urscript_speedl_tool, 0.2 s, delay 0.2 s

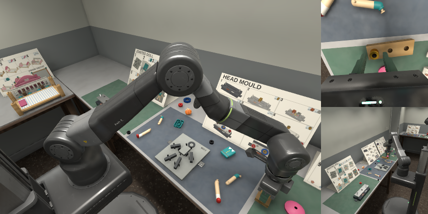R 299 638 297, 0 100 0, 73 -1 69, 42. Base. Camera 687, -7 60 79, 99 11 0

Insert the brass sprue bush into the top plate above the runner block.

speedl(in_tool([-0.001, -0.003, 0.015, 0.00, 0.00, 0.00]), a=5)
rq_move(158)
set_base([0.000, 0.000, 0.00])
